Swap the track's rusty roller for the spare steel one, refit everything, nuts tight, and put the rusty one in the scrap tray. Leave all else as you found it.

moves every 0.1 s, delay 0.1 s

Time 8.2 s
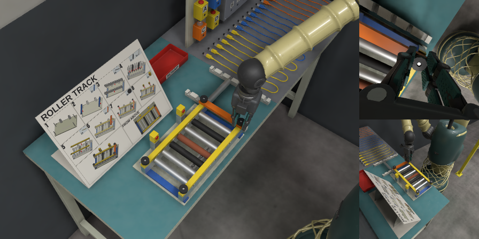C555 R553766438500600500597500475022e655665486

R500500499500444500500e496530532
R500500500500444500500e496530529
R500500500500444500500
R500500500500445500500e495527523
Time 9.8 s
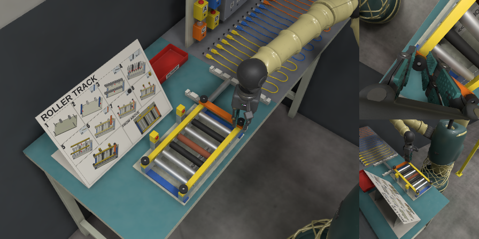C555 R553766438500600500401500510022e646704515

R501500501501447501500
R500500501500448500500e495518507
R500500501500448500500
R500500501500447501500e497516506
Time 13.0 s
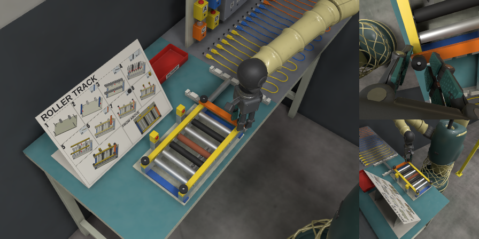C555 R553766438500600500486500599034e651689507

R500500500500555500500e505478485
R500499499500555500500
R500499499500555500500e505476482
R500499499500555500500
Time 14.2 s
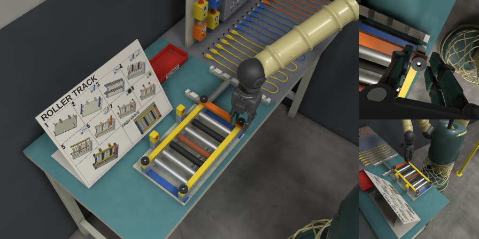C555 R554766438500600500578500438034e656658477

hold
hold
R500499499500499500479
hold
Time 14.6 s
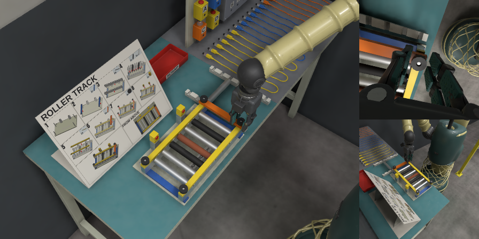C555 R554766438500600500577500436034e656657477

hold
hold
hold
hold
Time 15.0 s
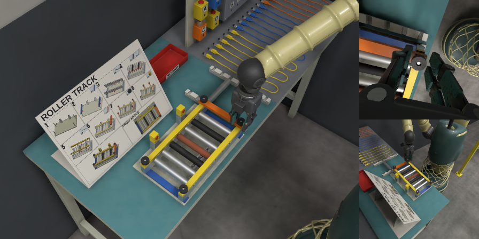C555 R554765438500600500578500437034e656658477

hold
hold
R500500500500490500500
R500500500500468500500e499517523
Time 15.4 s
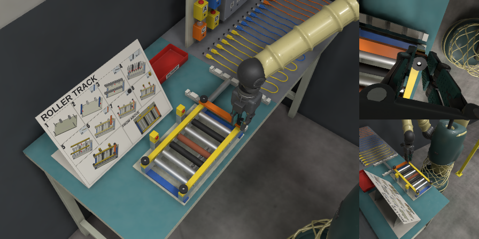C555 R553765438500600500579500438023e656658478

R500500500500451500500e498526534
R500500500500446501500e497529535
R500500500500445501500e497530533
R500500500500444501500e496530530
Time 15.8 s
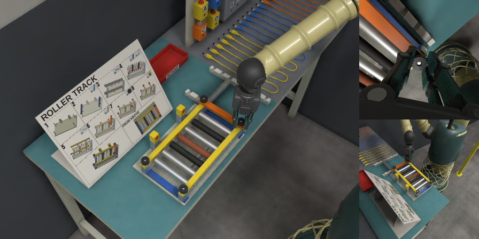C555 R553765438500600500600500504023e654670492

R500500500500444500500e496529527
R500500500500445500500
R500500500500445500500e496527522
R500500500500445500500
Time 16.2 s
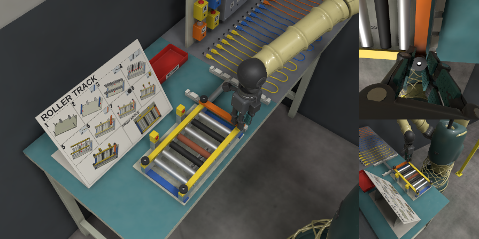C555 R553765438500600500563500577023e652682502

R500500500500445500500e495525518
R500500500500445500500
R500500500500445500500e495524515
R500500500500446500500
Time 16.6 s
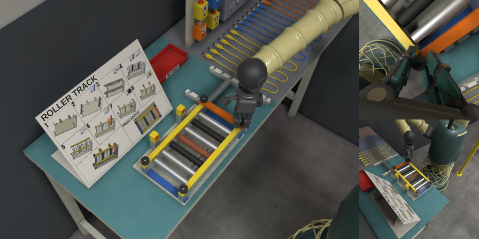C555 R553765438500600500485500599023e650692509

R500500501500447500500e495521512
R500500501500448500500
R500500501500448500500e495520510
R500500501500447500500
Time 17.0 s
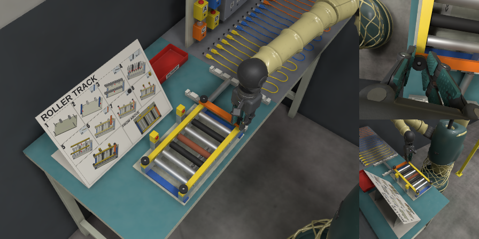C555 R553765438500600500419500558023e648700513

R500500501500447500500e495519509
R500501501500448500500
R500501501500448500500e495517507
R500501501500447500500
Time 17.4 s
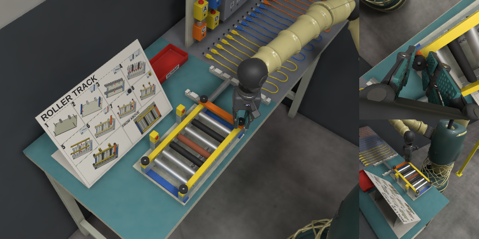C555 R553765438500600500402500482023e645708516

R501501501500447500500e495517506
R501501501501447500500e495517506
R501501501500447500500e495517505
R501501501500448500500
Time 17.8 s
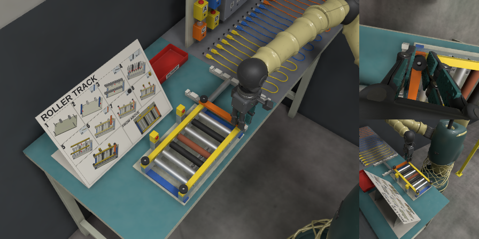C555 R553765438500600500444500417023e643715519

R501501501500448501500e495516504
R501501501500447501500
R501501501500447500514e495516504
R501501501500461500511
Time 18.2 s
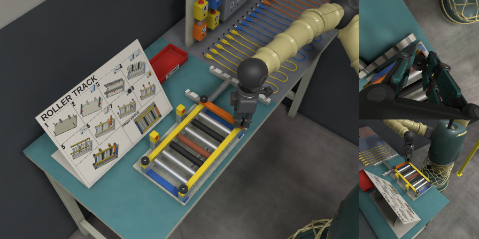C555 R553765438500600500520500402024e641721520

R500501501500483500500
hold
hold
R500499499500514500500
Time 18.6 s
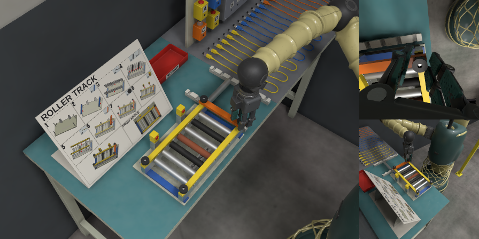C555 R554765438500600500544500410034e641722521

R500499499500535500500e503491498
R500499499500549500500
R500500499500552500500e505486497
R500500499500552500500
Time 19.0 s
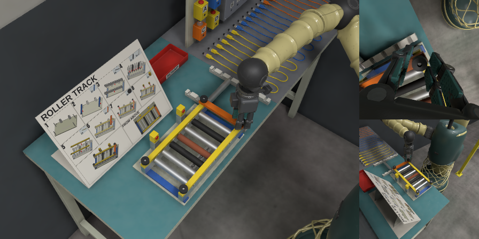C555 R553765438500600500491500400034e642717519

R500500500500553500500e505486496
R500499500500553500500
R500499500500552500500e505486495
R500499499500552500500
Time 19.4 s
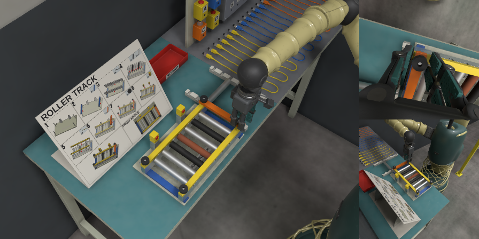C555 R553765438500600500423500437034e645711517

R500500499500553500500e504485494
R500499499500553500500
R500499500500552500500e505484493
R500499499500552500500
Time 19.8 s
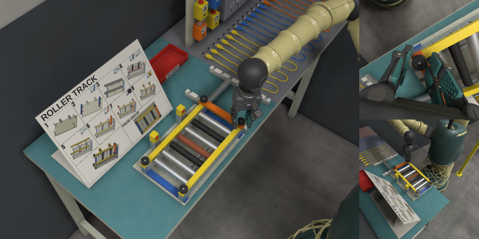C555 R554765438500600500401500511034e647703515

R500500499500552500500e505483492
R500499500500553500500
R500499500500553500500e505482491
R500499499500552500500
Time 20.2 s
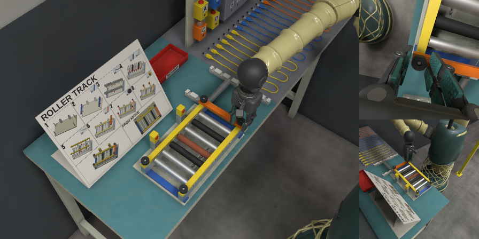C555 R554765438500600500439500579034e649695511

R500500499500553500500e505481489
R500499499500554500500
R500499500500555500500e506478486
R500499500500555500500
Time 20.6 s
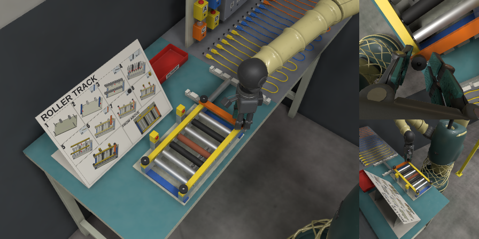C555 R554765438500600500515500599034e651686505

R499500499500555500500e506477484
R500499499500555500500
R500499500500555500500e506475480
R500499499500555500500
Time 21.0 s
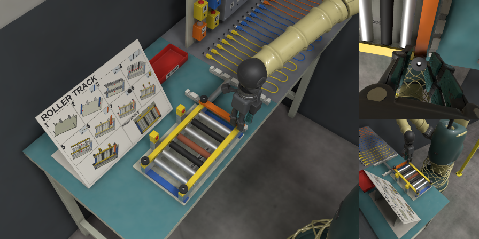C555 R553765438500600500584500555034e654675497

R500500499500555500500e504473475
R500499499500555500500
R500499500500555500500e504472469
R500499499500554500500e503473468
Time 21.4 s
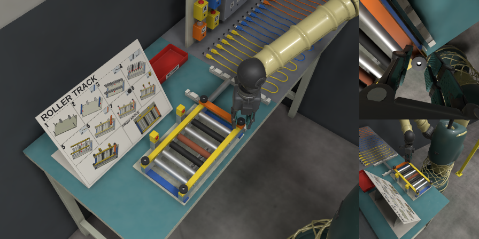C555 R554765438501600500597499475034e655663484

R500500499500536501500
R500500500500514501500
hold
hold
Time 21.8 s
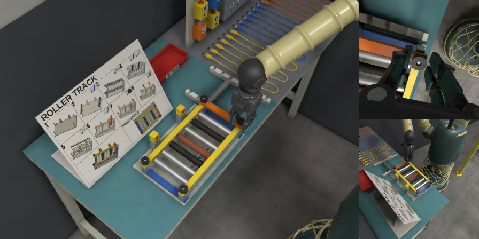C555 R554765438500600500577500436034e656658478

R500499499500499500480
hold
hold
hold
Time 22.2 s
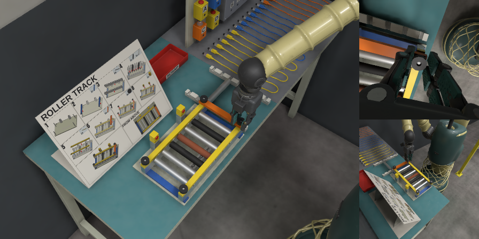C555 R553765438500600499577500437024e656658478

R500500499501499500500
R500500499501482500500e498510513
R500500500500459500500
R500500500500447500500e497529534
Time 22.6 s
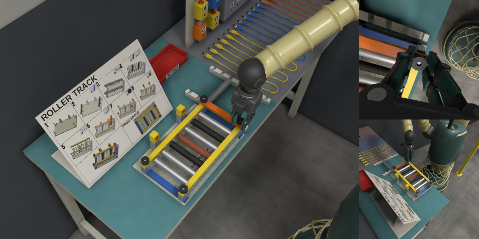C555 R553765438500600500588500453024e656662483

R500500500500445500500e496532534
R500500500500444500500
R500500500500444500500e495529528
R500500500500445500500
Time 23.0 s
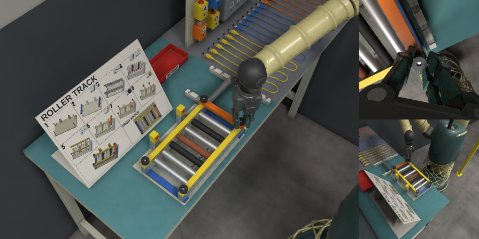C555 R553765438500600500594500534024e654675496

R500500500500445500500e494528523
R500500500500445500500
R500501500500445500500e494527518
R500501500500445500500
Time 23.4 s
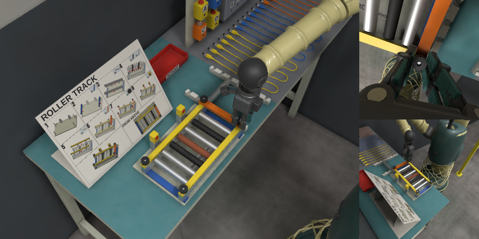C555 R553765438500600500538500592024e652686505

R500501500500445500500e494524515
R500501500501445500500e493523514
R500501501500446500500
R500501501500447500500e494520510
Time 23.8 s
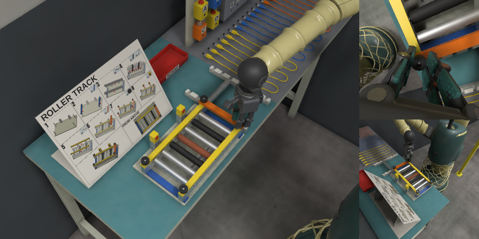C555 R553765438500600500457500590024e649695511

R500501501501448500500e494520510
R500501501501448500500
R500501501501448500500e494519508
R500501501501447500500
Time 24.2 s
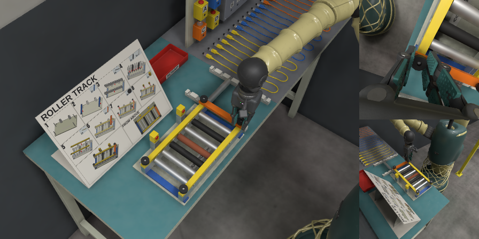C555 R553765438500600500406500533024e647704515

R500501501500447500500e494518507
R501501501500448501500
R501501501501448501500e495517506
R501501501501447500500
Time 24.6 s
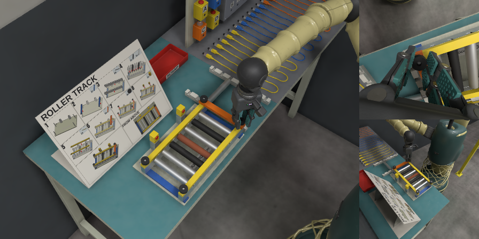C555 R553765438500600500410500456024e644711517

R500501501500447500500e494517505
R500501501500448500500
R501501501500448500500e495517505
R501501501500447500500
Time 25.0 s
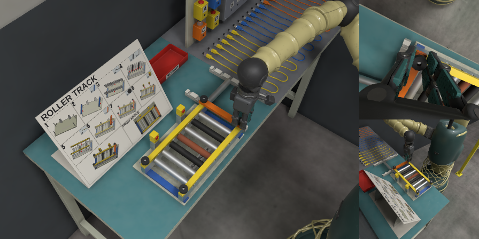C555 R553765438500600500469500405024e642718519

R501501501500447500500e495516504
R501501501501451500514
R501501501500470500510
R500501500500489500500
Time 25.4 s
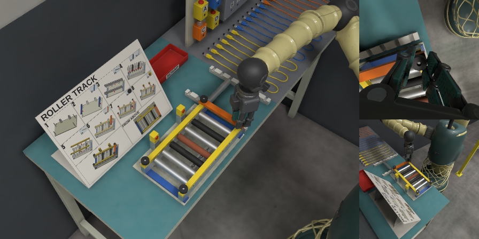C555 R553765438500600500541500409035e641722521

hold
R500500499500504500500
R500499500500523500500e502497500
R500499500500542500500
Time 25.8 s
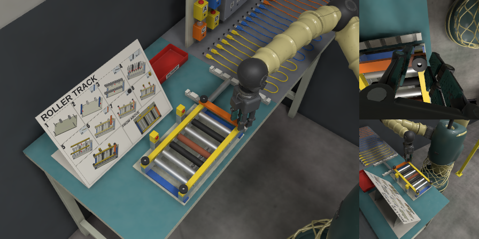C555 R554765438500600500538500408034e641722520

R500500499500551500500e505487497
R500499499500553500500
R500499499500553500500e505485496
R500499500500552500500
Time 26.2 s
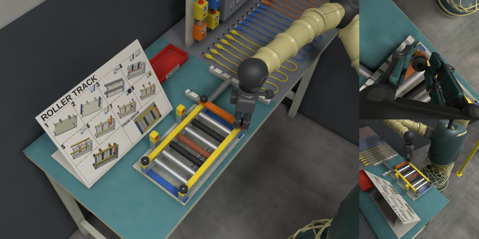C555 R553765438500600500464500407034e643715519

R500500500500552500500e505486496
R500500499500552500500
R500500499500553500500e505485495
R500499499500553500500
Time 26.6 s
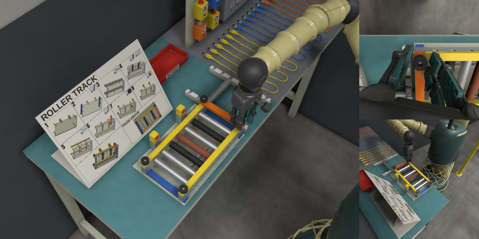C555 R553765438500600500408500460034e645709517

R500499500500552500500e506485494
R500499500500552500500
R500500499500553500500e505483493
R500499499500553500500
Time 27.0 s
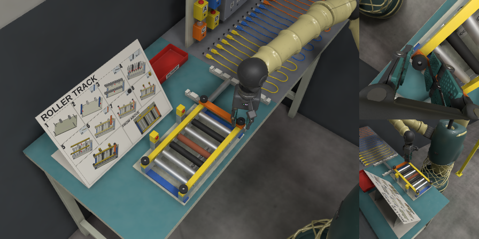C555 R554765438500600500408500538034e647701514

R500499500500552500500e505483492
R500499500500552500500
R499500499500553500500e505481489
R500499499500554500500
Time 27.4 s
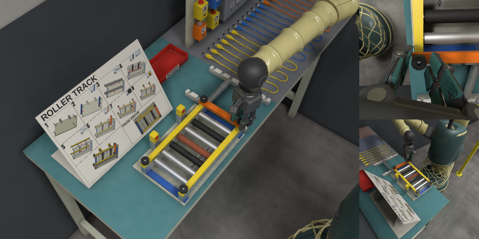C555 R554765438500600500463500593034e650693509

R500499499500554500500e506479488
R500499500500555500500
R500500500500555500500e505477484
R500499499500555500500e506478484
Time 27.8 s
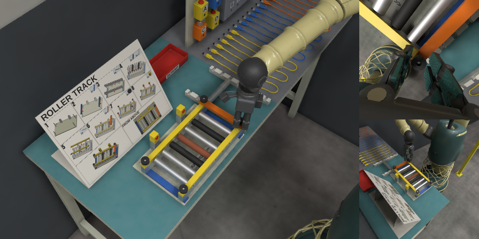C555 R553765438500600500543500590034e652683503

R500499499500555500500
R500499499500555500500e505474478
R500499499500555500500
R500500500500555500500e505474475
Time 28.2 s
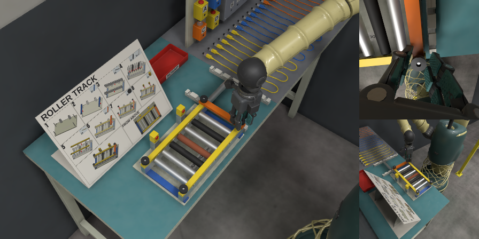C555 R553765438500600500596500528034e654672493

R500499500500555500500
R500499499500555500500e504472469
R500499499500548500500
R500500500500527500500
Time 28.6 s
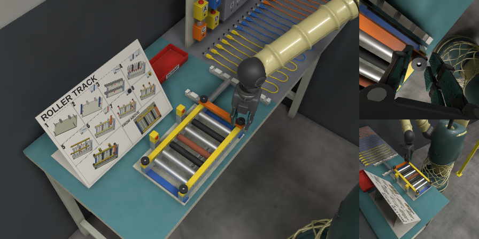C555 R554765438500600500586500449034e656660480

hold
hold
hold
R500499499500500500480
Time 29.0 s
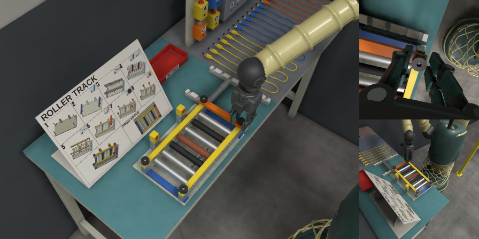C555 R554765438500600500577500437034e656659479

R500500499
hold
hold
R500500500500493500500e500505507
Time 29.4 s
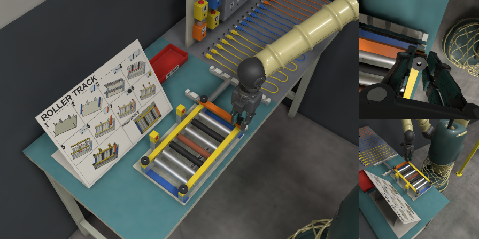C555 R553765438500600500577500437024e656659479

R500500500500472500500e499517521
R500500500500453500500e498526531
R500500500500446501500e497529533
R500500500500445501500e496529532
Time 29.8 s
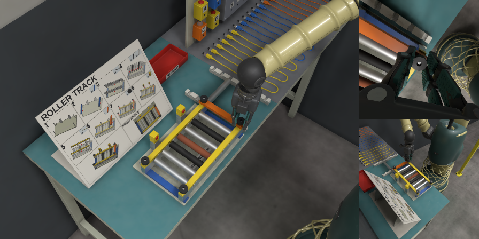C555 R553765438500600500598500480024e655668489

R500500500500445500500e495529529
R500500500500445500500e496529526
R500500500500445501500
R500500500500445500500e495526520
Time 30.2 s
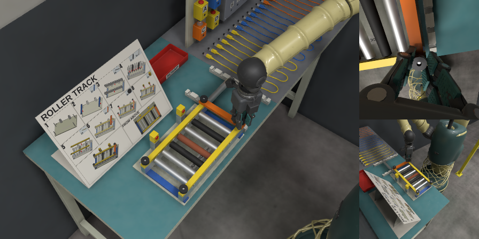C555 R553765438500600500580500559024e653680500

R500500500500445500500
R500499500500445500500e495525518
R500499500500445500500
R500499500500445500500e495522514
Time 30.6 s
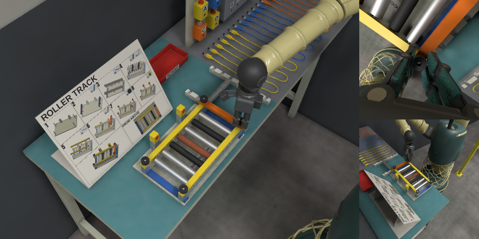C555 R553765438500600500510500600024e650690508

R500499500500446501500
R501499501500447500500e496521512
R501499501500447500500
R500499501500447500500e494519509
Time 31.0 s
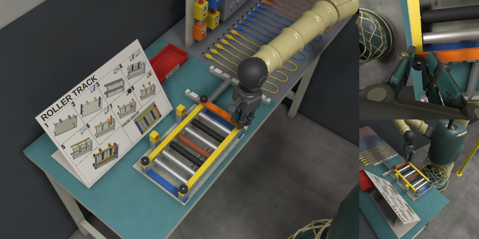C555 R553765438500600500434500575024e648699513

R500499500501448500500
R500499501500448500500e495517508
R501499501500448501500
R501499501501447501500e495517506
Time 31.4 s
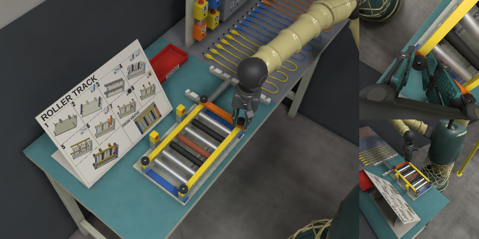C555 R553765438500600499400500506024e646707516

R501499501501447500500
R500499501500448500500e495516506
R500499501501448500500
R501499501501447500500e495515505
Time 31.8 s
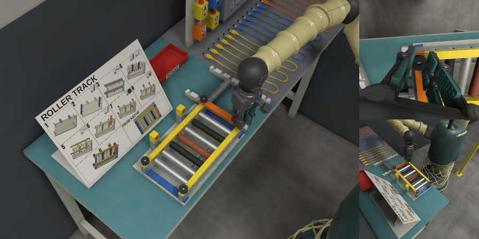C555 R553764438500600500426500433023e643713518

R501499501500447500500
R501499501500447500500e495516504
R501498501501448501500
R500500501500448500500e495514503
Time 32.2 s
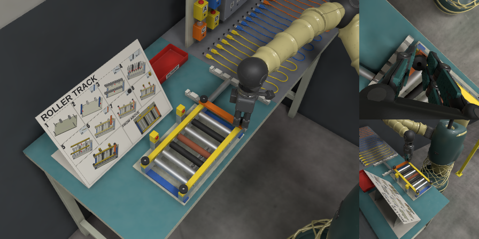C555 R553764438500600500497500400023e641720520

R501500501501457499500
R500500500501478500500
hold
hold
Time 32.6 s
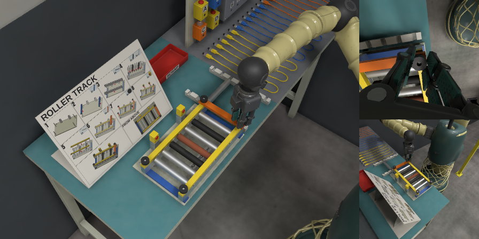C555 R553764438499600500544500410023e640723521

R502489503500509499500e503496500
R504480506500520499500e507490499
R507482512501534500500e515486500
R509493513500546500500e519487501
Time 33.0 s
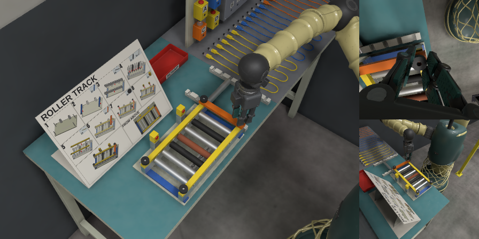C555 R554759440500600500525500403023e644720521

R509499513500551500500e521490503
R509500514500551500500e521491503
R509499514500551500500e521491502
R509499515500552500500e520491501
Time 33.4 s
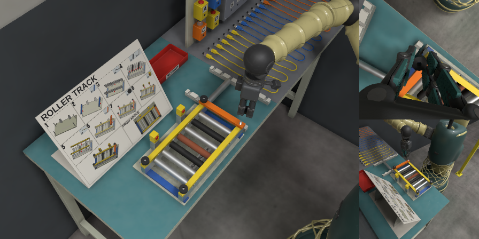C555 R558758446500600500451500413023e653715522

R509499515500552499500e520491501
R509500515500551500500e520492501
R509500514500551500500e520493501
R509500514500552500500e519494501
